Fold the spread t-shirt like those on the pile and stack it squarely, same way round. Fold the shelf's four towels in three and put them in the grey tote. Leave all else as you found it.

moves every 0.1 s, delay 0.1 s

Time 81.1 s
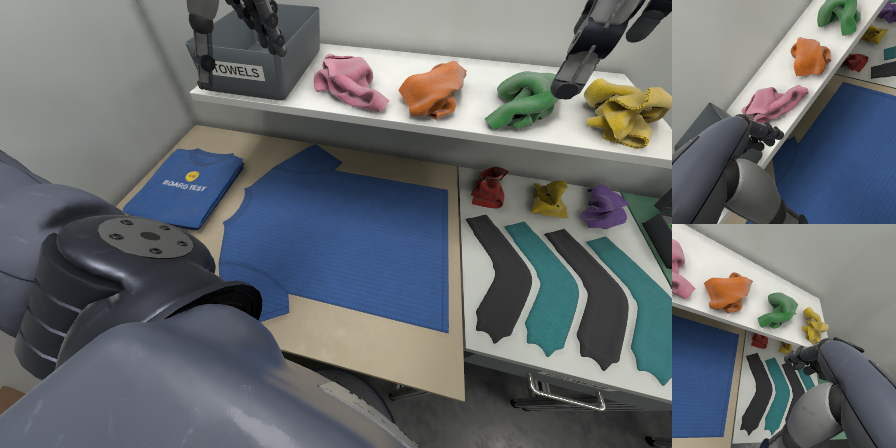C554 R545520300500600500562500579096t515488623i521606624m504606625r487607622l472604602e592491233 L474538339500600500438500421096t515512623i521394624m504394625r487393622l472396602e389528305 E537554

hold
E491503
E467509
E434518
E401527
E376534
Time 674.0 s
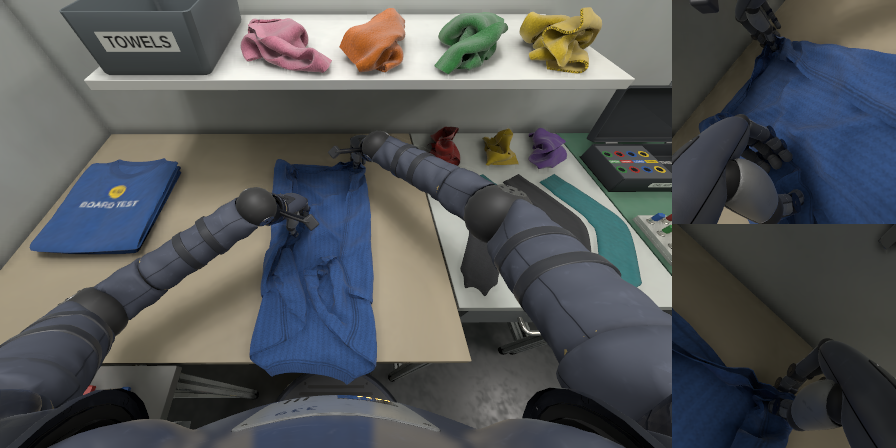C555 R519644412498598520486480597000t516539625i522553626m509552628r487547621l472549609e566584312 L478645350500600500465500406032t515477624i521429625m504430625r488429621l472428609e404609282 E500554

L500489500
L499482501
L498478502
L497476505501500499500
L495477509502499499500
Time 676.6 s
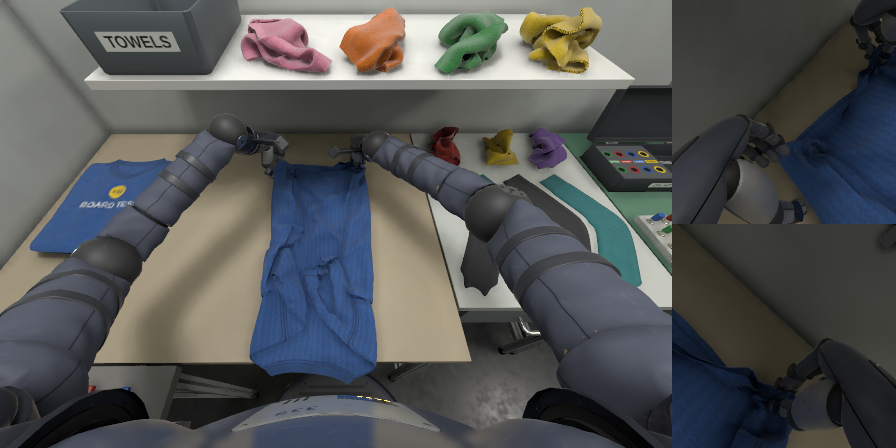C555 R519644412498598520486480597000t516539625i522553626m509552628r487547621l472549609e566584312 L460628392502600508477508403050t515486624i521421625m504421625r488420621l472419609e411597299 E500554

L498513533499496500500
L499513530499497500500
L499512526500497501500
L500509520500498501500
L500506513500499500500
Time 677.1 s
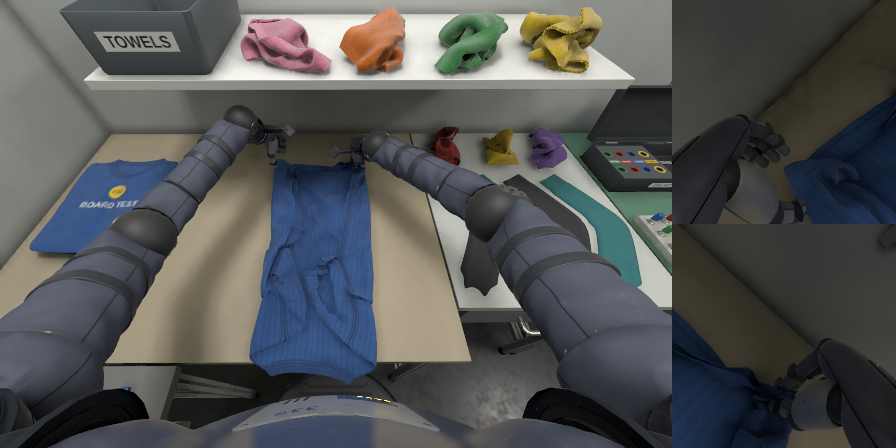C555 R519644412498598520486480597000t516539625i522553626m509552628r487547621l472549609e566584312 L459634408501600505482505402050t515486624i521421625m504421625r488420621l472419609e425591308 E500554

L500502506
hold
hold
hold
L501503500500501500500
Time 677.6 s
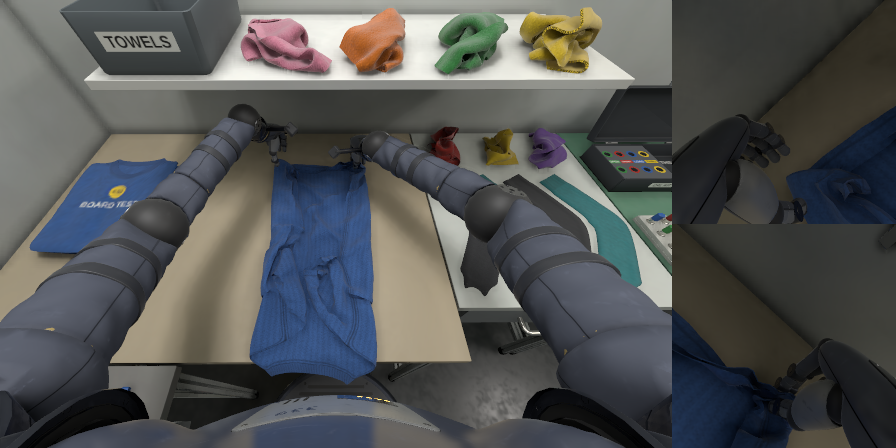C555 R519644412498598520486480597000t516539625i522553626m509552628r487547621l472549609e566584312 L459636413501600505484505401050t515486624i521421625m504421625r488420621l472419609e429589310 E500554

L502505501500503500500
L504509501500505500500
L504512501500506500500
L504516500500505500500
L503517500500503500500
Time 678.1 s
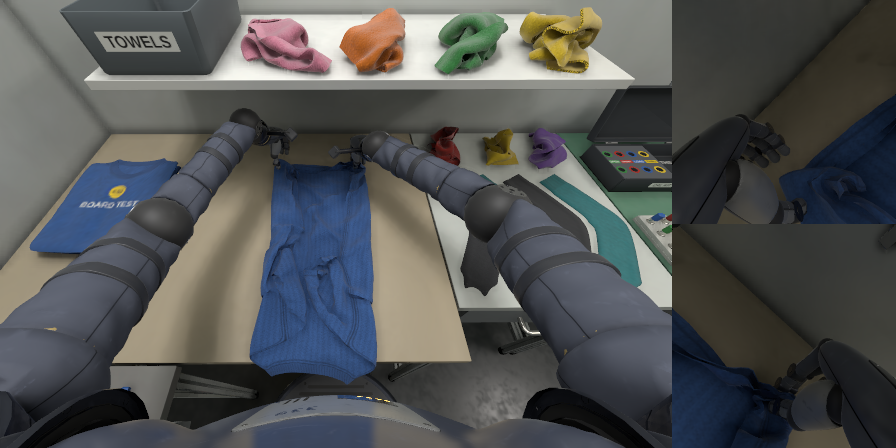C555 R519644412498598520486480597000t516539625i522553626m509552628r487547621l472549609e566584312 L460640413501600505477505403050t515486624i521421625m504421625r488420621l472419609e431589311 E500554

L502516500500502500500
L501511500
L501505500
hold
L500500500
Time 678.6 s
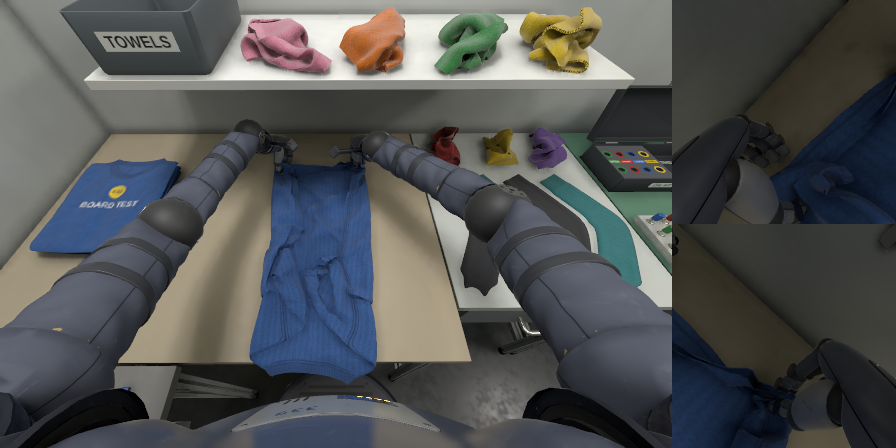C555 R519644412498598520486480597000t516539625i522553626m509552628r487547621l472549609e566584312 L461647413502600505474505404050t515486624i521421625m504421625r488420621l472419609e435589311 E500554

hold
Lt500495500i500504500m500504500r500504500l500503500
Lt500494500i500505500m500505500r500505500l500504500
Lm500505500r500505500l500504500
Lt500496500i500504500m500505500r500505500l500504500
Lt500496500i500504500m500505500r500505500l500504500
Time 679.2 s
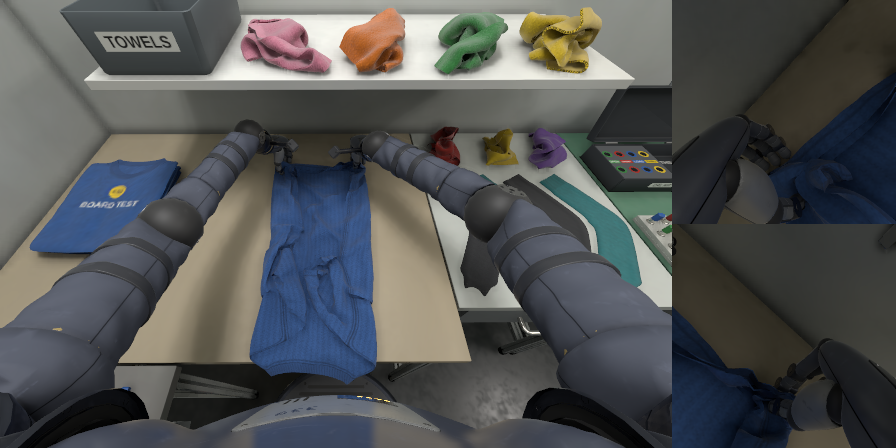C555 R519644412498598520486480597000t516539625i522553626m509552628r487547621l472549609e566584312 L461647413502600505474505404041t515481624i521425625m504425625r488424621l472422609e435589311 E500554

Li500504500m500505500r500505500l500504500
Lt500496500i500504500m500505500r500505500l500505500
Lt500496500i500504500m500505500r500505500l500505500
Lt500496500i500504500m500505500r500505500l500505500
Lt500496500i500504500m500505500r500505500l500505500
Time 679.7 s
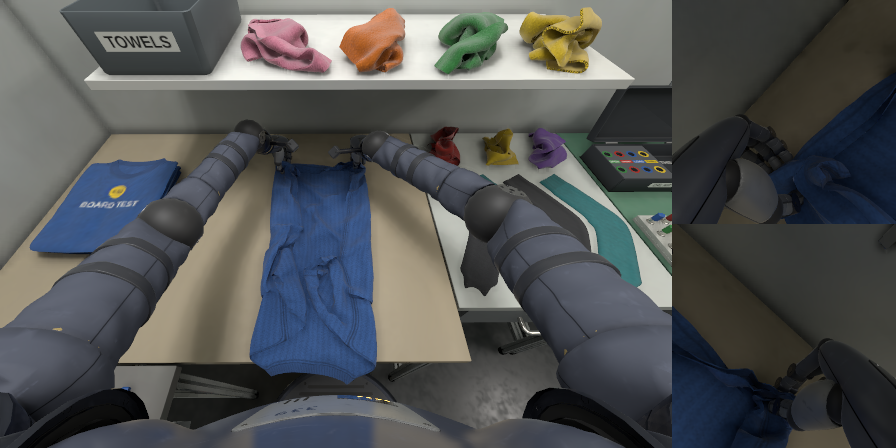C555 R519644412498598520486480597000t516539625i522553626m509552628r487547621l472549609e566584312 L461647413502600505474505404029t515476624i521431625m504433625r488433621l472430609e435589311 E500554

Lt500495500i500504500m500505500r500505500l500505500
Lt500495500i500504500m500505500r500505500l500506500
Lt500495500i500504500m500505500r500505500l501506500
Lt500495500i500504500m500505500r500505500l501506500
Lt500495500i500504500m500505500r500505500l500506500
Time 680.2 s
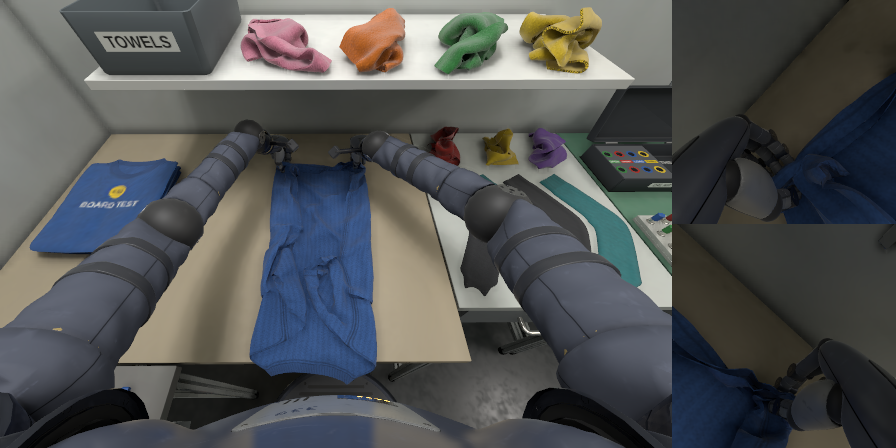C555 R519644412498598520486480597000t516539625i522553626m509552628r487547621l472549609e566584312 L461647413502600505474505404018t515471625i521436625m504440625r488439622l472437609e435589311 E500554

Lt500494500i500505500m500505500r500505500l500506500
Lt500494500i500505500m500506500r500505500l500506500
Lt500494500i500505500m500506500r500505500l500506500
Lt500493499i500505500m500506499r500505500l500506500
Lt500492499i500506500m500507499r500505500l500505500
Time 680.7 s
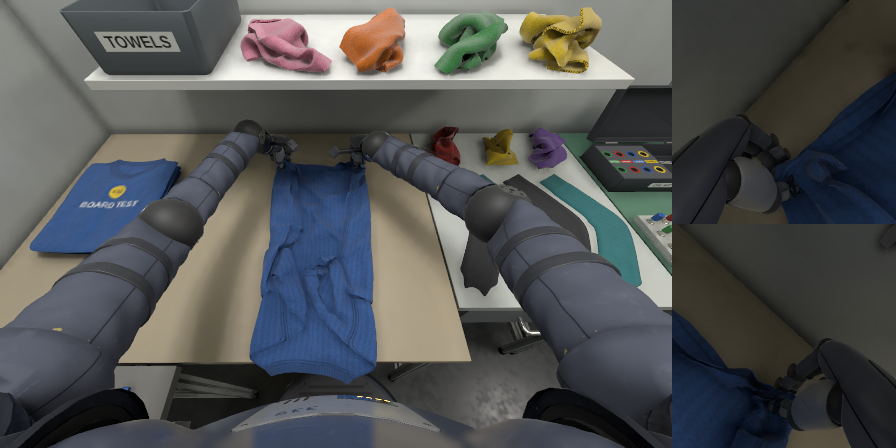C555 R519644412498598520486480597000t516539625i522553626m509552628r487547621l472549609e566584312 L461647413502600505474505404006t515466625i521443626m504447626r488447622l472446610e435589311 E500554

Lt500495499i500506500r500505500
Lt500496499i500508499
Lt500494498i500508498m501504498
Lt502480494i499510496m501507496
Lt503467487i498516493m501510494
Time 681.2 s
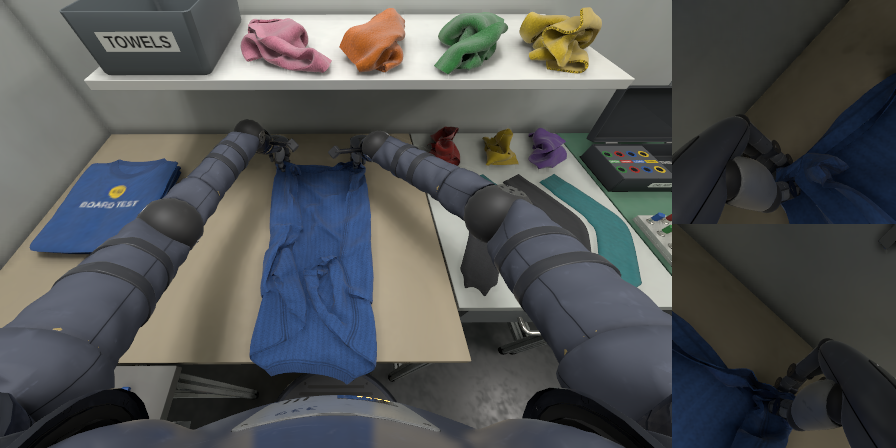C555 R519644412498598520486480597000t516539625i522553626m509552628r487547621l472549609e566584312 L461647413502600505474505404003t515467626i522448626m504450627r487453622l472451610e435589311 E500554

Lt505458480i497520490m501513493
hold
hold
hold
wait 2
R500499500501500500500 L500499500502500500500
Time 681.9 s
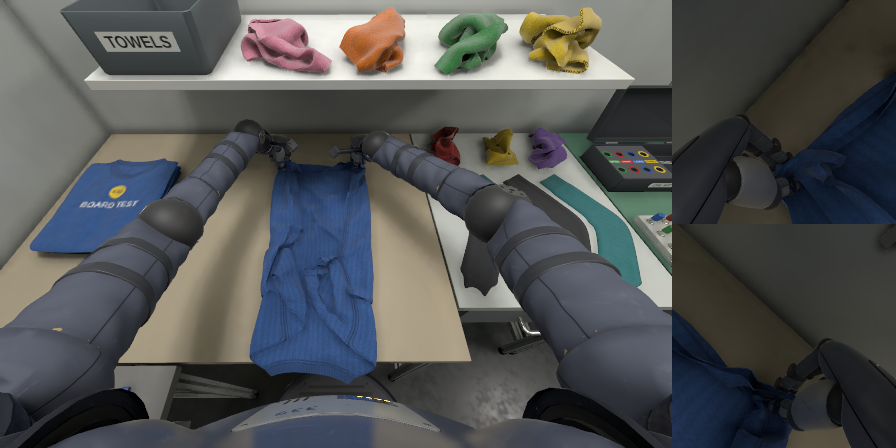C555 R519644412498598520486480597000t516539625i522553626m509552628r487547621l472549609e566584312 L461647413502600505474505404001t517464626i523446626m508449628r488453622l472451610e435589311 E500554

R500498500502500501500 L500497500503499499500
R501495500503500501500 L499494500506499499500
R501492500504500501500 L500489499508499498500e481509491
R501489500505500501500 L500486498509499498500e478509489
R500487500506500501500 L500484498511498497500
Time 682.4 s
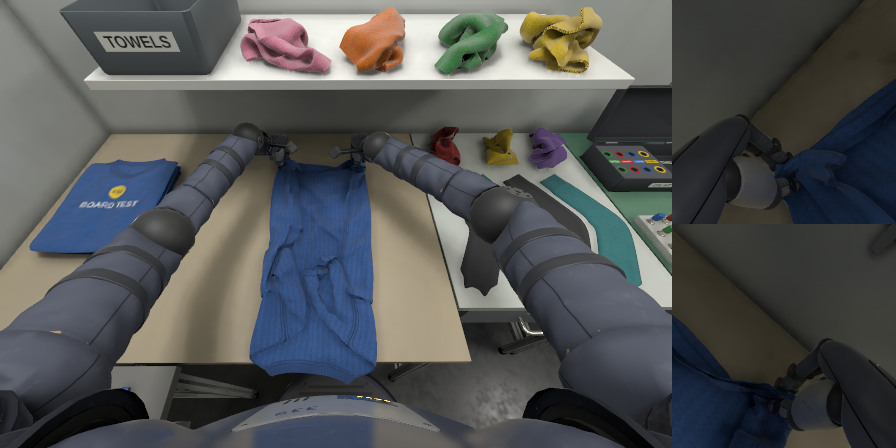C555 R519643412497597523486476596000t516539625i522553626m509552628r487547621l472549609e569585312 L461645413503599511475512404001t516463626i523447626m508448628r488453622l472451610e429593308 E500554

R501485500506500501500e512498499 L500483498511498497500
R501484500506500501500e512497499 L500482498511499497500
R500483499507500501500e512499498 L500481498511499498500
R500483498508500501500 L499480498512498498500
R500480495509500501500 L500478495512498498500
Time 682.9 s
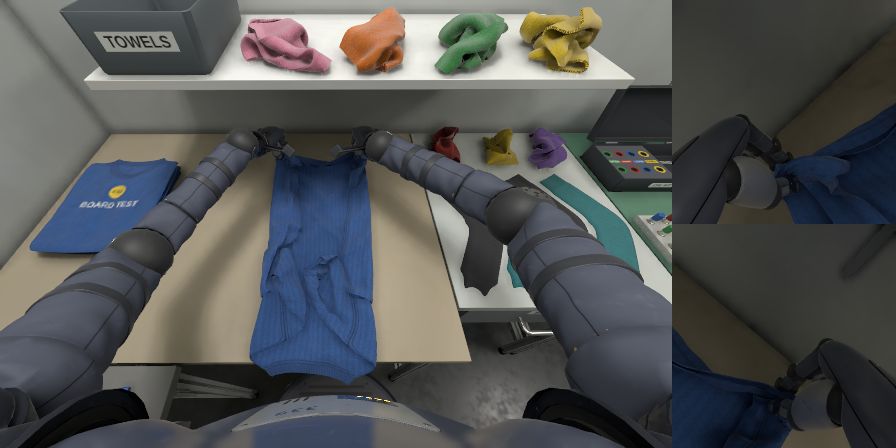C555 R519635413495594534487466593000t516539625i522553626m509552628r487547621l472549609e575584311 L461636413507595531479531407001t516463625i523446626m508448628r488453622l472451610e420599302 E500554

R501478492510500502500 L500477492511498498500
R501475489511500502500 L501476489511498498500
R500474487512500502500 L500475487511498498500
R500475485512500502500 L500476485511498498500
R500477483511500502500e516506490 L500477483511498497500
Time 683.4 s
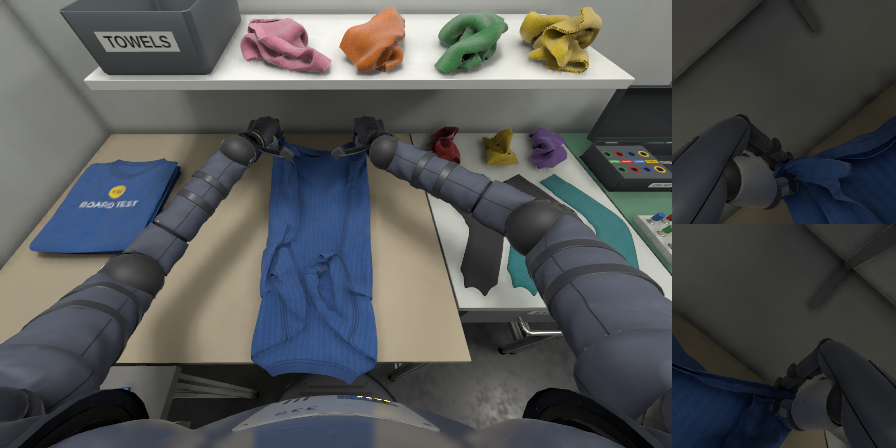C555 R519623409493586551488449585000t516539625i522553626m509552628r487547621l472549609e584588306 L461623410509586550484551416001t516463625i523446627m508448628r488453622l472451610e415606294 E500554

R501478480511500501500 L500478480511499498500
R500479476511500501500 L500478477511500498500
R500480472511500502500 L500480473511500498500
R500481470511500502500 L500482470511500499500
R501485470508500501500e514508487 L501485469509500499500m497516491
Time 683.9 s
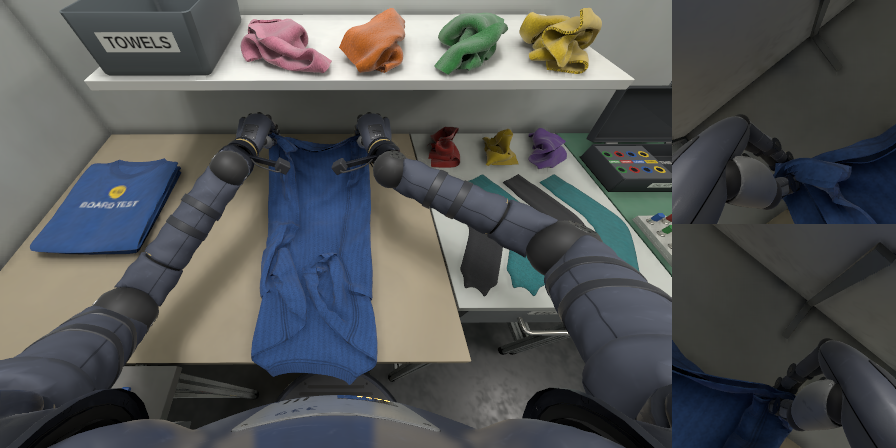C555 R519610399491573568490432572000t516539625i522553626m509552628r487547621l472549609e593593299 L461610400511573567489568428001t516462625i523446627m508447628r488453622l472451610e412615282 E500554

R500488470506500501500e513504489 L501488469507500499500
R500491472504500501500e511504490 L500491471504500499500
R500494474503500500500e509504491 L500493475503500500500
R500496480502500500500 L500496481502500500500
R500498487 L500498487
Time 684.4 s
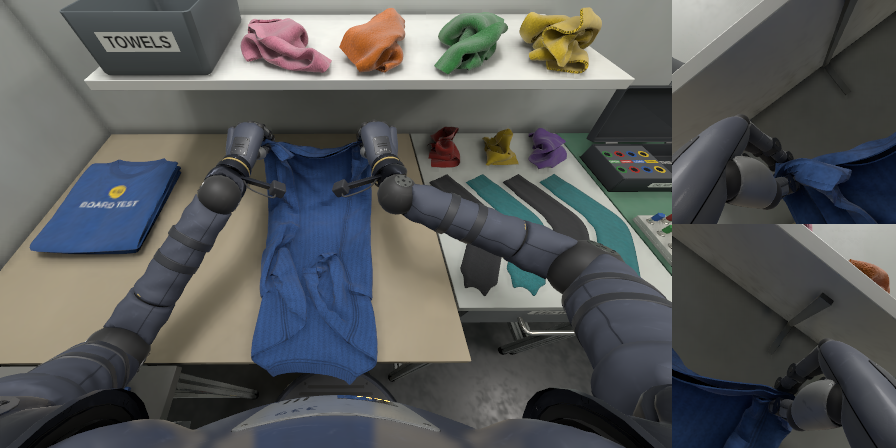C555 R519602382489563577491422563000t516539625i522553626m509552628r487547621l472549609e599596293 L461602382512563577490578438001t516462625i523446627m507447628r488453622l472451610e410621269 E500554

R500500494501500500500 L500499494
hold
hold
hold
L500500500501501500500
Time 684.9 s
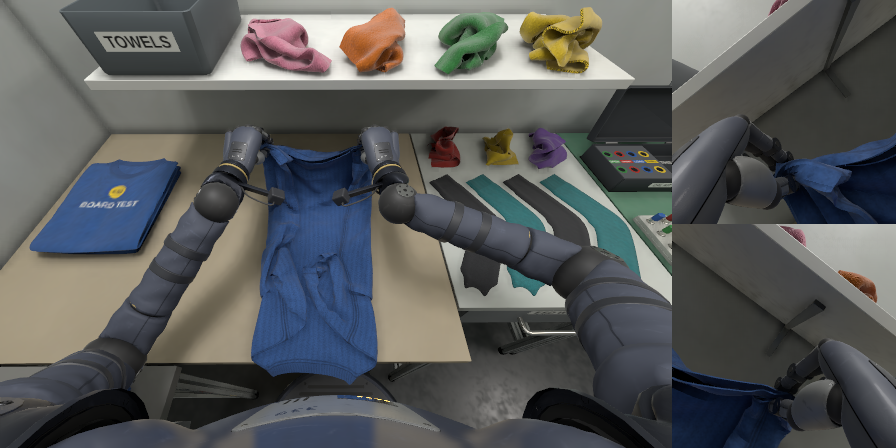C555 R519602378489562578491422561000t516539625i522553626m509552628r487547621l472549609e600597291 L461602379512563577490578438001t516462625i523446627m507447628r488453622l472451610e410622266 E500554

R500499500
L499500500500500500500
L500500500
hold
hold
hold
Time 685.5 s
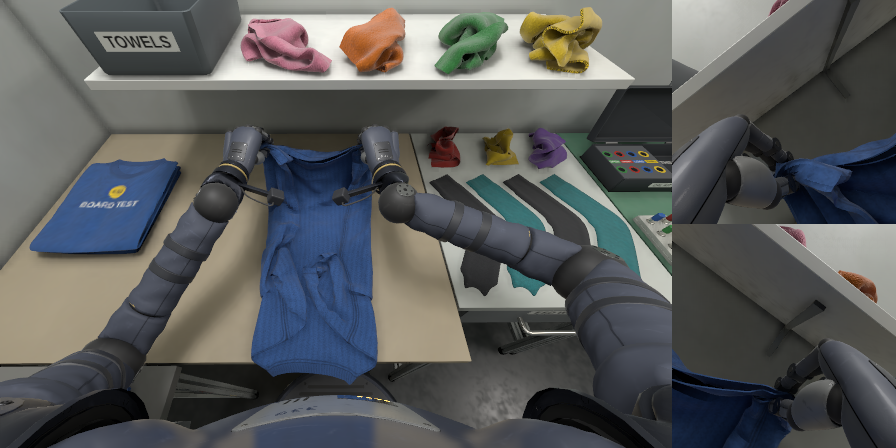C555 R519602378489562578491422561000t516539625i522553626m509552628r487547621l472549609e600597292 L461602379512562577490578439001t516462625i523446627m507447628r488453622l472451610e409622266 E500554

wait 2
B496500500
B485500500
L500499498 B471500500
B458500501
B448500501
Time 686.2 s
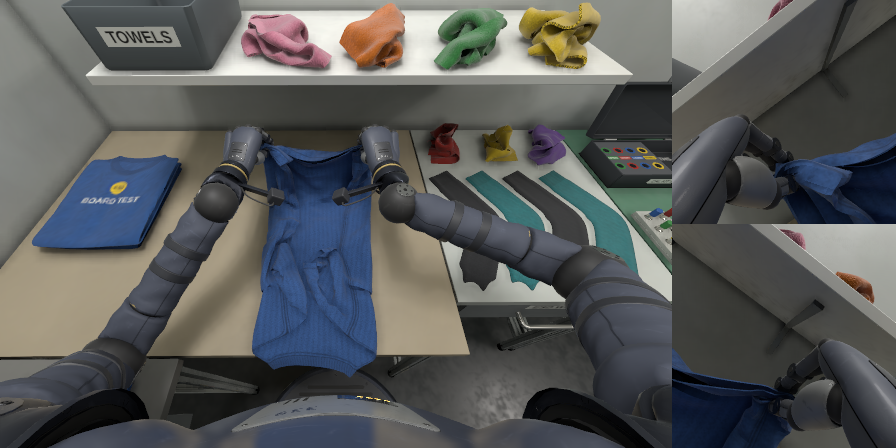C555 R519602378489563577491422562000t516539625i522553626m509552628r487547621l472549609e600597290 L461603379513563577490578438001t516462625i523446627m507447628r488453622l472451610e409622264 E500554

B441500501
B440500501
B442500501
B448500501
B457500501
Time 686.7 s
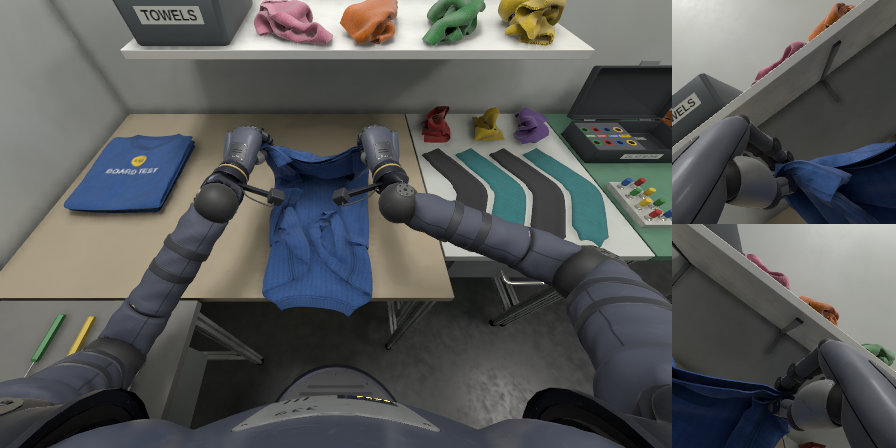C555 R519602379489562578491421561000t516539625i522553626m509552628r487547621l472549609e600597289 L461602379513562577490578439001t516462625i523446627m507447628r488453622l472451610e409622263 E500554

B470500501
B485500500
hold
hold
hold
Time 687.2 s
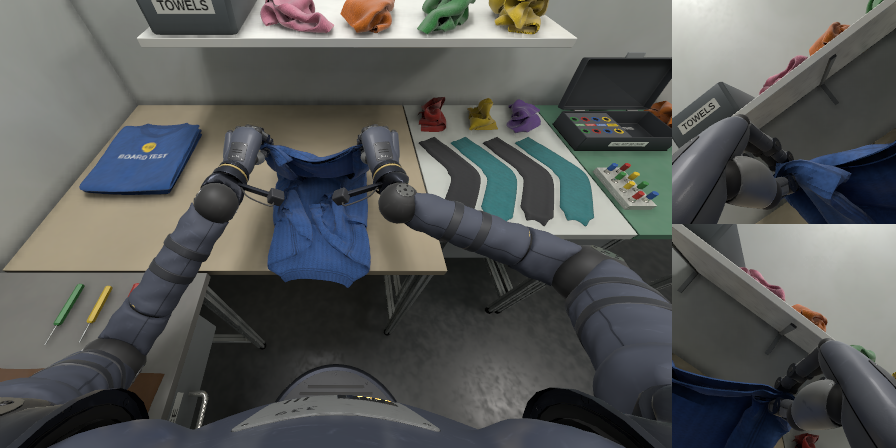C554 R519601379489562578491421561000t516539625i522553626m509552628r487547621l472549609e600597293 L461601379512562578490579439001t516462625i523446627m507447628r488453622l472451610e409622267 E500554

hold
hold
hold
hold
hold
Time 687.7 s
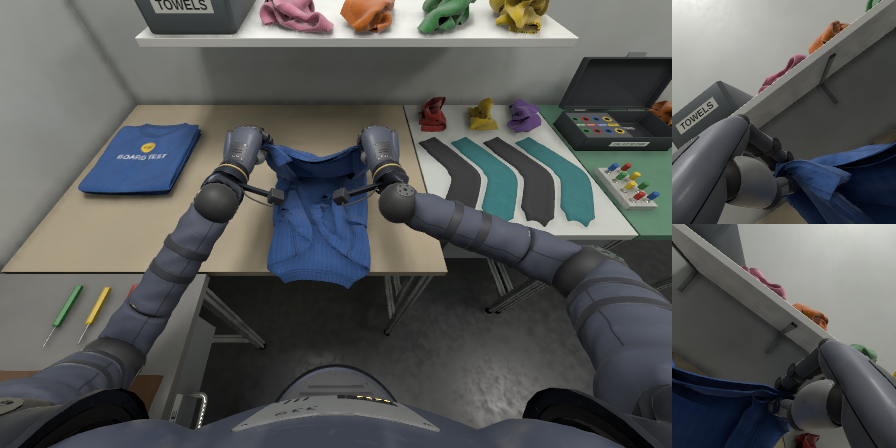C555 R519602378489562578491422561000t516539625i522553626m509552628r487547621l472549609e600597292 L461602379513562577490578439001t516462625i523446627m507447628r488453622l472451610e409622266 E500554

hold
hold
hold
hold
hold
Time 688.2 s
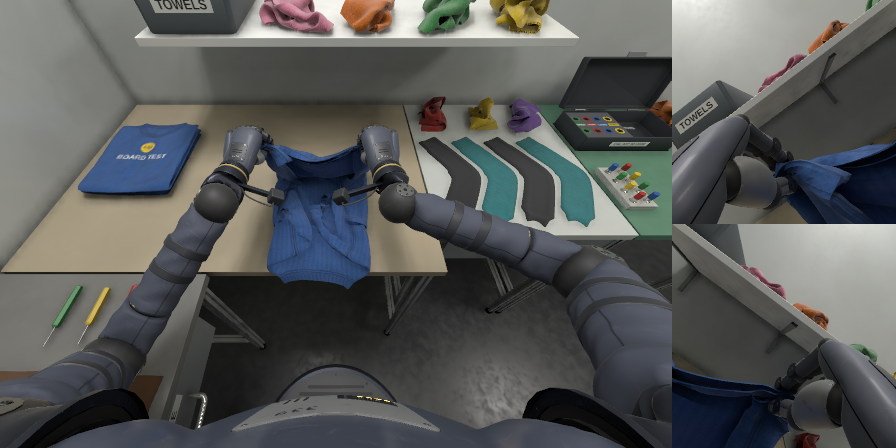C555 R519602378489562578491422561000t516539625i522553626m509552628r487547621l472549609e600597292 L461602379512562577490578439001t516462625i523446627m507447628r488453622l472451610e409622266 E500554

R500501495501500500500 L500501496501500500500
R500502490502500500500 L500502490502500500500
R501504483503500501500 L501504483503500499500
R502506477504500501500 L501505478504500499500
R502509472505500501500 L501508474505500499500
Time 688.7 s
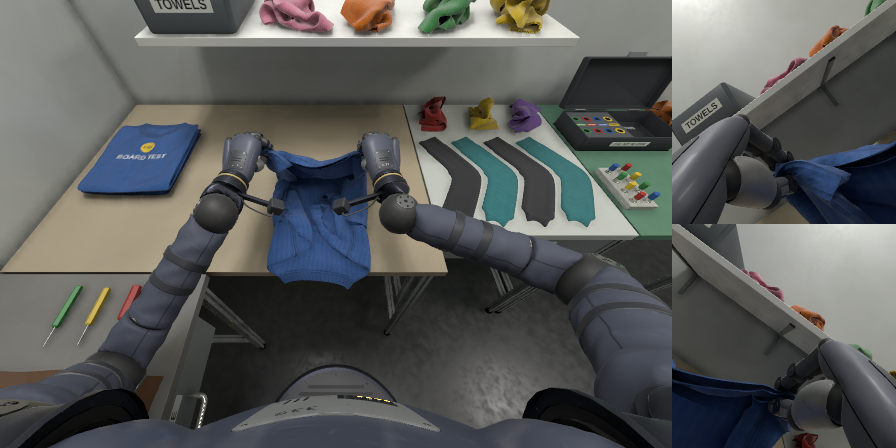C555 R519603374489560579492420559000t516539625i522553626m509552628r487547621l472549609e601599289 L461603375513560579490580441001t516462625i523446627m507447628r488453622l472451610e410624261 E500554

R501511471505500501500e507511483 L501510472505500499500
R501513470505501501500e506510484 L501513472506500499500
R501513471506501500500 L501514473506500499500
R501515472505500500500 L501515473505500499500
R501516473505500501500 L501515474505500500500
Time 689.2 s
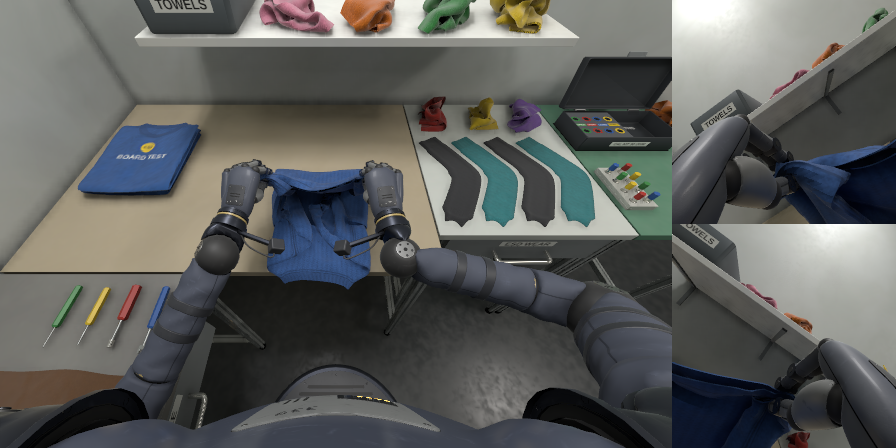C555 R520609358489551585493414551000t516539625i522553626m509552628r487547621l472549609e604605280 L461609359514551585492586449001t516462625i523445627m507447628r488453622l472451610e417631241 E500554

R501517473505500501500 L501517475504500500500
R500519474504500501500e502509484 L501519475504500499500
R500521475504500501500e501508486 L501520476504500499500
R500522475504500500500 L501522477504500499500
R500522476504500500500 L501522477504500499500
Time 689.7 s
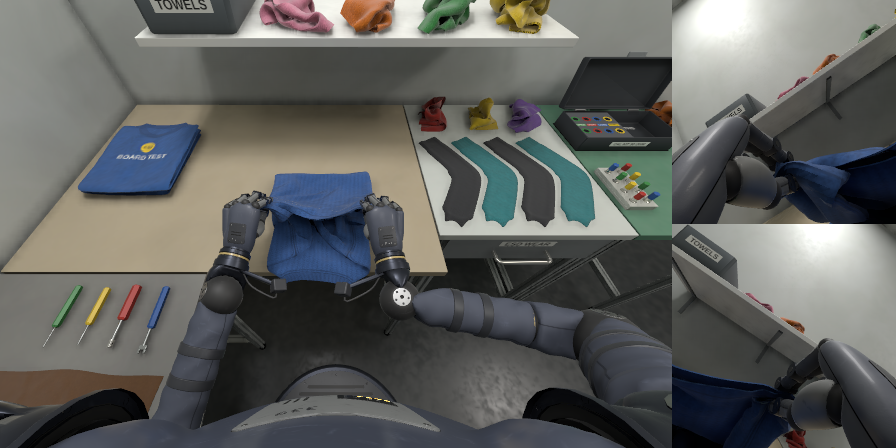C555 R520618345488544589494410544000t516539625i522553626m509552628r487547621l472549609e605611270 L461618347514545588493589456001t516462625i523445627m507447628r488453622l472451610e433633219 E500554

R500521477504500500500 L501522477504500500500
R500522476503500500500 L501522478503501500500
R500523477502500501500 L501522478503501499500e517491480
R499524478502500501500 L501524479503500499500e509492483
R499524480503500500500t504538480 L501524481e504493486
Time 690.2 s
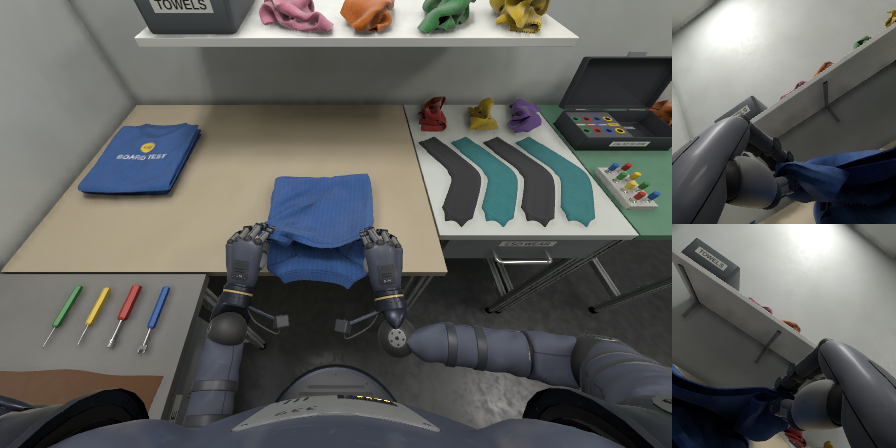C555 R520631331487538592495408538000t516540625i522553626m509552628r487547621l472549609e604616262 L462631334515538591494592462001t516462625i523445627m507447629r488453622l472451610e450628204 E500554

R499523483 L501523484501500500500e500495490
R499522488 L501521488501500500500e497497494
R499517493 L501517492e496499497
R499511496 L501511496e496500499
R500506497 L500506498
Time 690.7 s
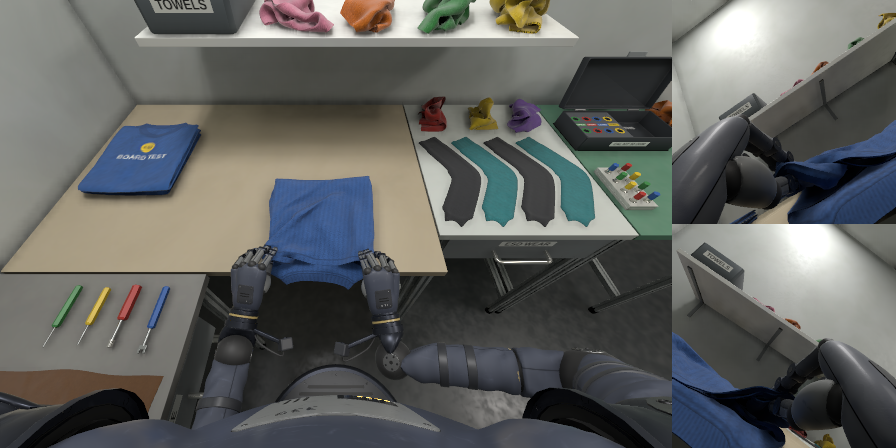C555 R519642324487536592495407536000t516540625i522553626m509552628r487547621l472549609e602619258 L462642327515536592494593464001t516462625i523445627m507447629r488453622l472451610e450626199 E500554

R500502499
hold
hold
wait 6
R500500497 L502500497
R499500494 L504500495e499498496
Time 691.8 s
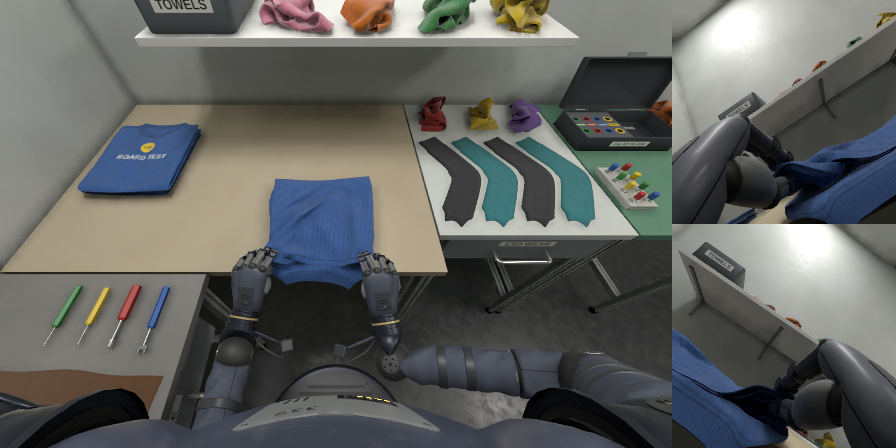C555 R519643323487536592495407536000t516540625i522553626m509552628r487547621l472549609e601620257 L462643327515537592494593464001t516462625i523445627m507447629r488453622l472451610e449626199 E500554

R499499494 L504499495e496498496
R500498496 L502498496e496498497
R500499498 Le497499498
hold
hold
